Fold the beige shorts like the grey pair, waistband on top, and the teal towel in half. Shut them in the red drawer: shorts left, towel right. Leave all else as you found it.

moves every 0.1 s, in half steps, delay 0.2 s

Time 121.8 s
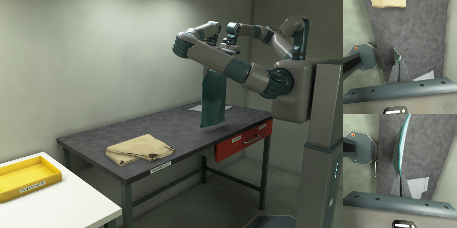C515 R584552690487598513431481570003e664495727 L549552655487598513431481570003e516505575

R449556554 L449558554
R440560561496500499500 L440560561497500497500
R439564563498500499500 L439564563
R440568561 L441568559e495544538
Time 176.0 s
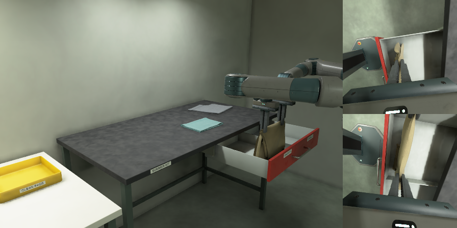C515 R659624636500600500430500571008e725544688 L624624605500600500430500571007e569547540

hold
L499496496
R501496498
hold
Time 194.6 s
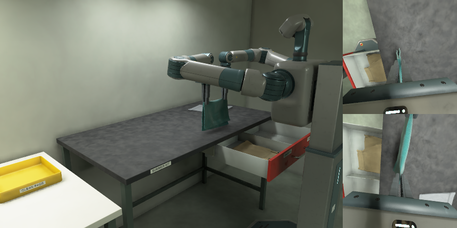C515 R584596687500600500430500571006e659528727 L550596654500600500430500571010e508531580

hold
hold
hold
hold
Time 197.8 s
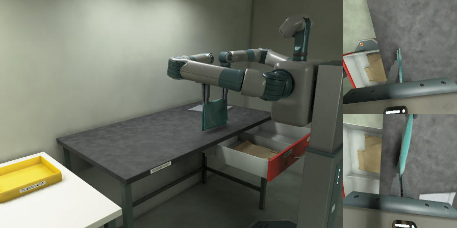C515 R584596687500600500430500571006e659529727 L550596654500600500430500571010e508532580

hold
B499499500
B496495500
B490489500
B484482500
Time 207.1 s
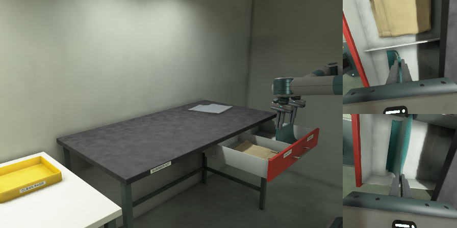C515 R706645707495600505430493571006e786557735 L672645674495600505430493571010e643560594

hold
R494508506503500503500 L494508506503500503500
R486518514505500504500 L486518514505500504500
R477530524506500506500 L477530522506500506500
R471538528508500507500 L471538528508500507500
R467546533509500510500 L467544533509500510500
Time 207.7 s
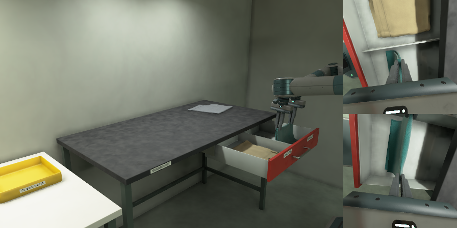C515 R705646707494600506430492571006e786558735 L671646675494600506430492571010e643560594

R464550536511500510500 L463548538513500511500
R462552540514500514500 L462552540514500514500
R460554541516500514500 L460554541516500514500
R460552541515500516500 L461554539515500516500
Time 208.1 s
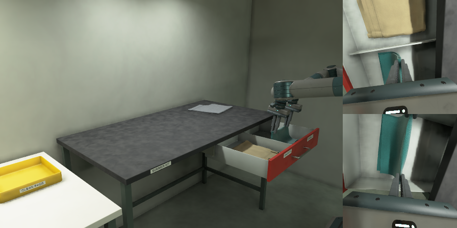C515 R700653713490599510431486570006e784562734 L666653680490599510431486571010e644565596

R461552539515500516500 L461554539515500516500
R462548540514500515500 L463548538515500516500e515532516
R464544534514500514500 L466544535514500514500
R470538532512500513500 L468536531512500513500
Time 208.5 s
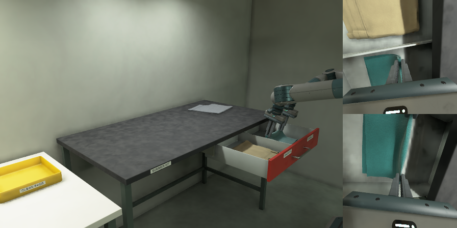C515 R694662719483597517432476569006e782568732 L660661686483597517432476569010e646571598

R475532523511500510500 L474532525511500510500
R484518515 L484520515
R493508508
R499500502501500503500
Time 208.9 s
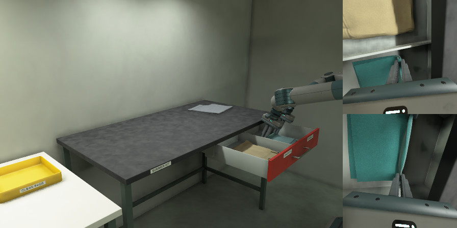C515 R688670725475594525434465567006e780574730 L654670693475594525434465567011e648576599

R502498501501500503500
R503498499
hold
hold
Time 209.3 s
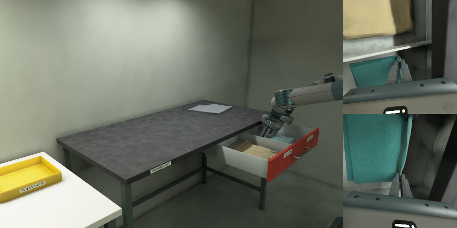C515 R687671726474593526435463566006e780575730 L653671694474593527435462566011e649577600

R500496500500500500516 L500496500500500500511
R497494501500500500530 L497494501500500500525
R496490505499500497500 L496490505498500499500
R494488504497500497500 L495490507497500497500
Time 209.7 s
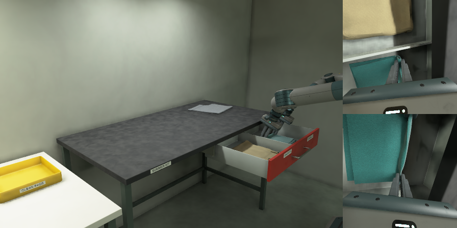C515 R687671727473593527435462566017e780575730 L653671694474593527435463566021e649577599

R494488504497500497500 L495488507
R495486502497500497500 L497486503497500497500
R497480501495500496500 L497478501497500497500
R501470498495500496500 L501470498495500496500
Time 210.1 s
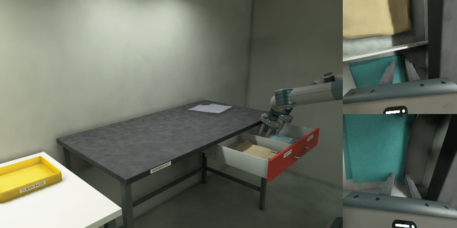C515 R686670728475593525435464567036e779574729 L652670695475593525435464567036e649576601

R506456494495500496500 L505456493495500496500
R513442488497500497500e503464510 L513442488496500494500
R521426482498500495500e506452513 L520428480496500494500
R529416472496500494500e514448515 L527416473
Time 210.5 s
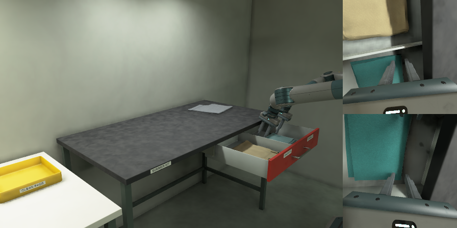C515 R685667728477594523434467567036e779571730 L652667695477594524434467567036e649573601

R536410464496500494500e517444517 L536410464495500496500
R543410456495500496500 L543408456495500496500e483442483
R550416450495500496500 L550416450495500496500
R552426449496500494500 L551424446495500496500
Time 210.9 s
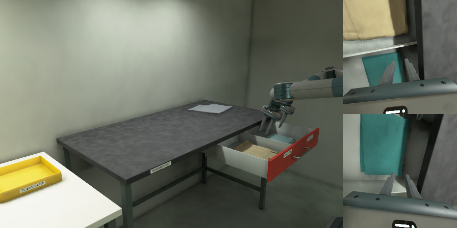C515 R689655725479595521433470568036e781563733 L655655692479595522433470568036e645566598

R550442448 L550442448
R544456454 L546458455
R530474468 L531476467
R519488483
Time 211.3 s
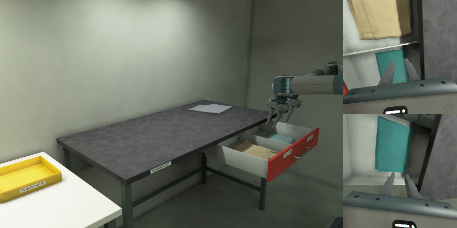C515 R696642717481596519432473569036e786554735 L662642684481596520433473569036e642557594

hold
hold
hold
hold
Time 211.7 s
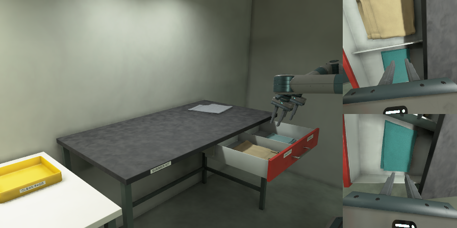C515 R701638712482597519432474569036e788553736 L667638679481596519432474569036e642556592

hold
hold
L502496501
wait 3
R510490497498500499503 L507494481499500497500
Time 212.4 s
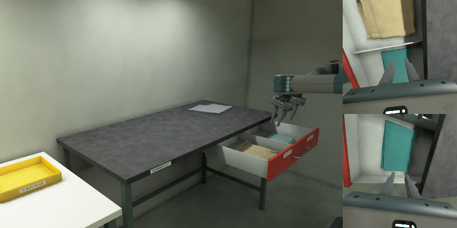C515 R701638712482597519432474569036e788553736 L667638679482597519433474569036e642556592

R517482495497500497508 L513490462495500496500
R527474495495500496500 L520488443494500494500
R534472493494500494507 L526486433492500493497
R541470493492500493500 L530488422493500491500e485488459
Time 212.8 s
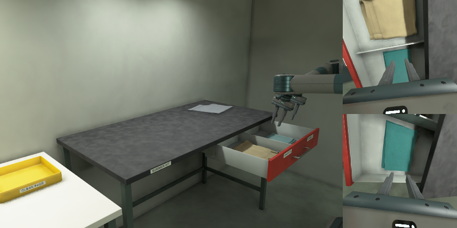C515 R702637712483597518432475569044e788552736 L668637677483597518432475569036e641555591

R544466497492500493506 L534488412491500490500
R547464498491500490500 L536490405489500490500
R550464497491500490506e529472508 L540490400489500490500
R553464500491500490500e535476510 L541496396487500489500
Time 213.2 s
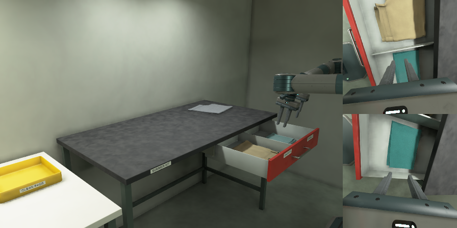C515 R709631711486598513431481570057e793550738 L673635663487598513431482570033e639554584

R555466501491500490506e535478508 L545500393487500489497e488502445
R558468504491500490500 L545506393487500489500
R557470506491500490504 L545510393489500490500
R554468509493500491500 L542512400491500490500
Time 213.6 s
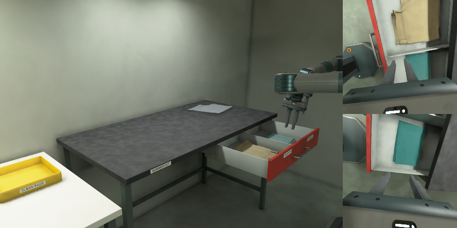C515 R718626711492599508430488571069e799545740 L680634646493600507430490571030e636552575

R552472508492500493504 L541516409491500490500
R550476509494500494500 L541524421
R545480510494500494503 L536530434498500499500
R539482510496500494500 L531538448501500503500
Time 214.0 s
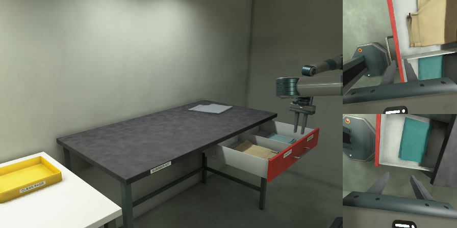C515 R726621712496600503430495571077e807543741 L686637630499600502430498572030e634555565

R533484508496500494500 L527538459503500503500
R524488504 L518528473
hold
L504504495
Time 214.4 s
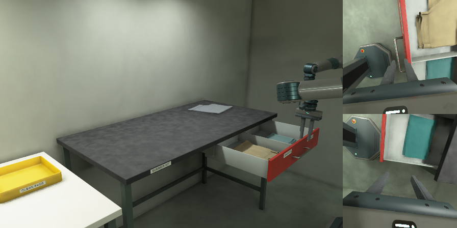C515 R733618714499600500430499571080e813542742 L691643622498600502430497572030e634560561

hold
hold
hold
L503512497503500503500
L503528497506500506500
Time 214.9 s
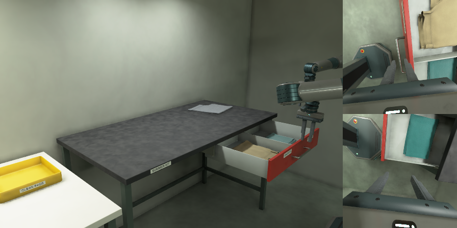C515 R734618714500600500430500571080e814542742 L692644621498600503430497571030e634562560

L504546495509500510500
L504556495512500513500e506542502
L503564497514500514500
L500568500516500514500
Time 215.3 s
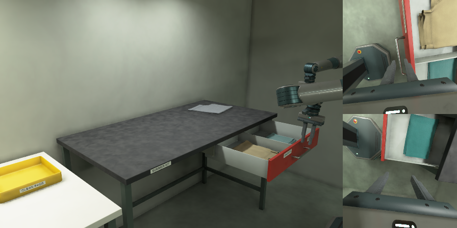C515 R734618714500600500430500571080e814542742 L692649620494600506430492571030e635565560

L499568502514500514500
L497566503512500513500
L497558503511500510500
L496548505507500509500
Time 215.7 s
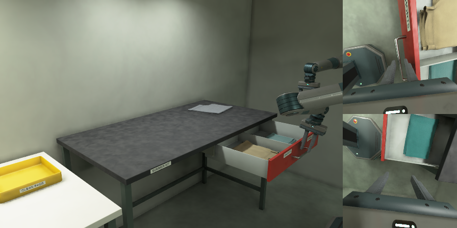C515 R734618714500600500430500571080e814542742 L692661620486598514431481570030e636574560

L497530501
L499514502503500503500
hold
L501500498502500501470
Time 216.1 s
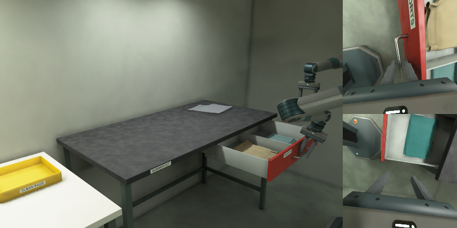C515 R734618714500600500430500571080e814542742 L691668621482597518432475569030e638581560

L501498498
hold
hold
hold
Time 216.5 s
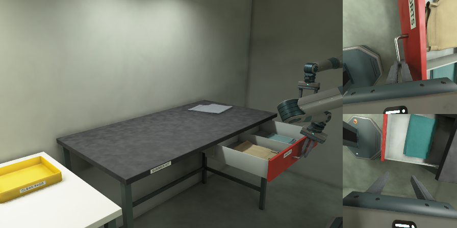C515 R734618714500600500430500571080e814542742 L691669621482597519432474569012e639582559

hold
L493498508
L483498517
L470498530
L461498537
L457498542
L454498545e495474515
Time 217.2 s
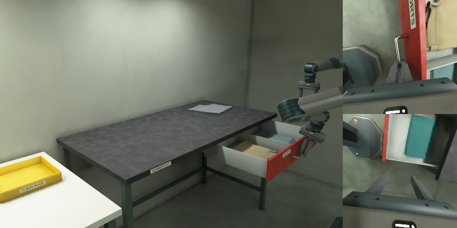C515 R734618714500600500430500571080e814542742 L690669623482597518432474569012e638581559

L450498550
L447498553
L444498556
L441498558
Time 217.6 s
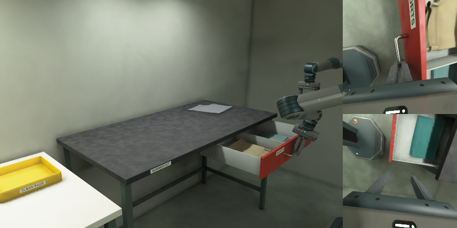C515 R734618714500600500430500571080e814542742 L683669630482597518432475569012e637577561

L440498561
L437498563
L437498564
L434498566e501484532
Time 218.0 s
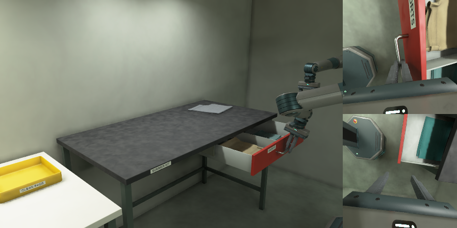C515 R734618714500600500430500571080e814542742 L675669638482597518432475569012e637574564

L434498566e502484535
L434498566
L437498564
L437498563
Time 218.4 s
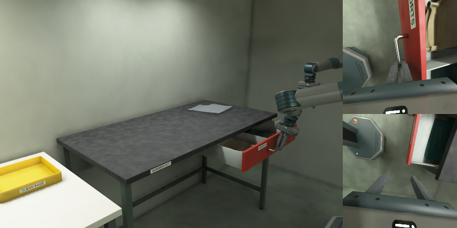C515 R734618714500600500430500571080e814542742 L664669649482597518432475569012e637572569

L440498561
L441498559
L443498558
L446498555
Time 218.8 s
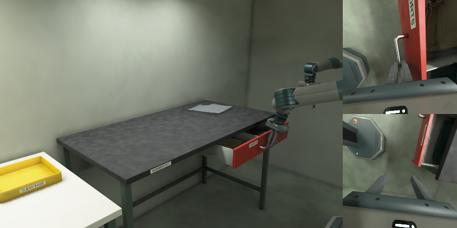C515 R734618714500600500430500571080e814541742 L654669659482597518432475569012e638571574

L450498552e510498538
L453498549e511498540
L457498544
L460498541
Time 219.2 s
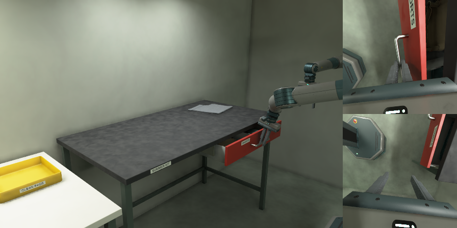C515 R734618714500600500430500571080e814541742 L644669669482597518432475569012e640571580

L464498536
L470498532
L480498520
hold
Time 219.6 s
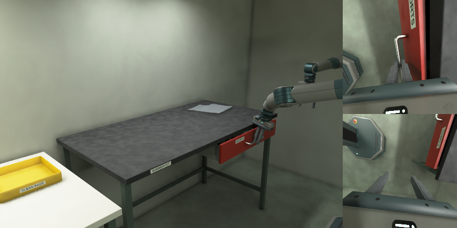C515 R734618714500600500430500571080e814541742 L637669676482597518432475569012e641570586

hold
hold
L497498503
L496498505
L493498508
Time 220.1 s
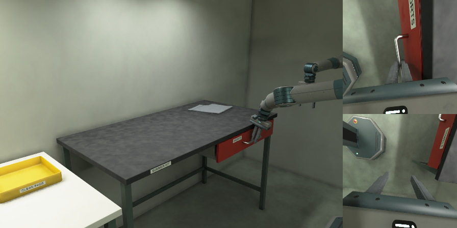C515 R734618714500600500430500571080e814541742 L635669679482597518432475569012e642571588

L493498508
L493498508
L493498508
hold
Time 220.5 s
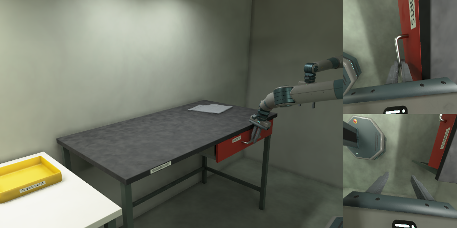C515 R734618714500600500430500571080e814541742 L634669680482597518432475569012e642571589

hold
hold
hold
L497498503502502501516
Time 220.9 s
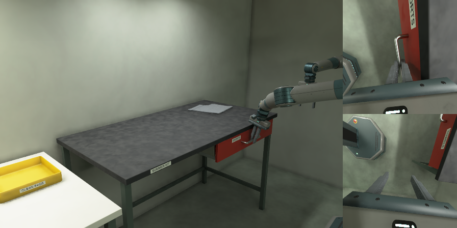C515 R734618714500600500430500571080e814541742 L633669680482597518432475569012e643571589

L500498500
hold
L505496493
L505484493
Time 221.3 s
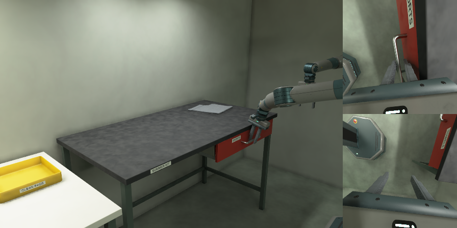C515 R734618715500600500430500571080e814541742 L633669681482597518432474569028e643571589

L505472491
L510456491
L513444488e490464492
L519430483498500499500
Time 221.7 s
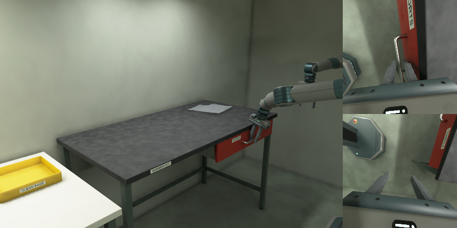C515 R734618714500600500430500571080e814541742 L634666680482597519433474569028e642570588

L522416474497500497506
R501498498 L536408460494500494500
L546402448492500493521
L554400437491500490500
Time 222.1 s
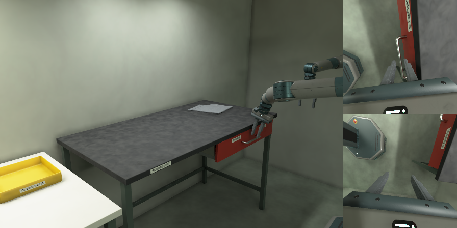C515 R734618715500600500430500571080e814541742 L636655677482597518432475569034e640563585

L558400432487500489515
L563404425486500486500e487444464
L566410422486500486515e492444463
L569418420486500486500
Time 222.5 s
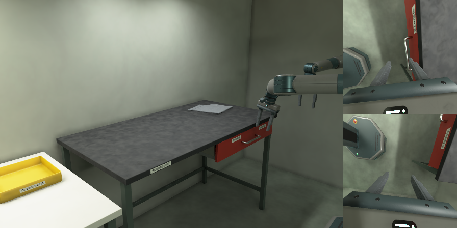C515 R734618714500600500430500571080e814542742 L645638667487598513431482570065e637554578

L568426422486500486500
L564434427486500486500
L555444435488500487500
L545458446491500490500
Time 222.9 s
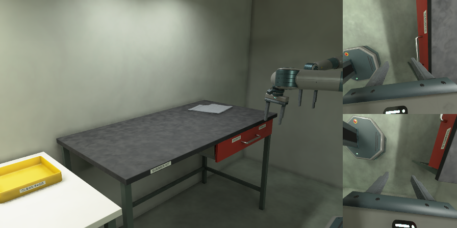C515 R734618714500600500430500571080e814542742 L656625655494600506430492571080e635545571

L533470461494500494500
L521482476
L513490488497500497500
hold
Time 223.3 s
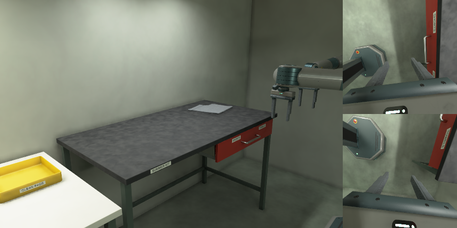C515 R734618714500600500430500571080e814542742 L662618646499600501430499572080e635542566

L501498498
hold
hold
hold
